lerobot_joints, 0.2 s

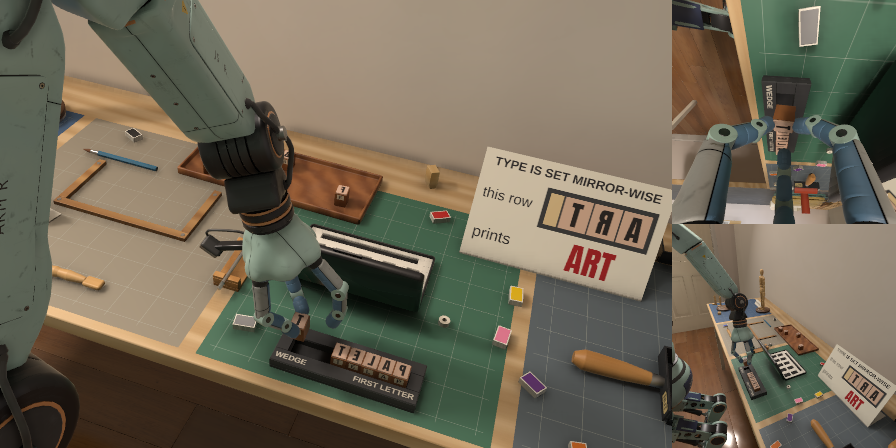R joints 5 1 135 -34 32 41, 308 -105 76, 5 -32 -95, 95 -27 14, 34, tips 0 -21 147, 16 10 145, -31 18 147. Torso joints 146. Base. Camera -178 -365 694, 69 32 -64, 48 -88 7
{"j1.pos": 4.7, "j2.pos": 1.5, "j3.pos": 135.4, "j4.pos": -34.1, "j5.pos": 32.0, "j6.pos": 41.3, "grip.pos": 24, "thumb_x.pos": 0.0, "thumb_y.pos": -20.6, "thumb_z.pos": 147.0, "index_x.pos": 16.1, "index_y.pos": 10.1, "index_z.pos": 145.4, "middle_x.pos": -30.9, "middle_y.pos": 18.1, "middle_z.pos": 147.0, "t1.pos": 145.5, "forward.pos": 0.0, "left.pos": 0.0, "turn_left.pos": 0.0}

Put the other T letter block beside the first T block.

{"j1.pos": 7.4, "j2.pos": 2.9, "j3.pos": 135.3, "j4.pos": -35.5, "j5.pos": 29.5, "j6.pos": 38.5, "grip.pos": 13, "thumb_x.pos": 0.0, "thumb_y.pos": -12.0, "thumb_z.pos": 143.4, "index_x.pos": 9.6, "index_y.pos": -0.7, "index_z.pos": 140.3, "middle_x.pos": -30.7, "middle_y.pos": 18.1, "middle_z.pos": 146.9, "t1.pos": 145.5, "forward.pos": 0.0, "left.pos": 0.0, "turn_left.pos": 0.0}
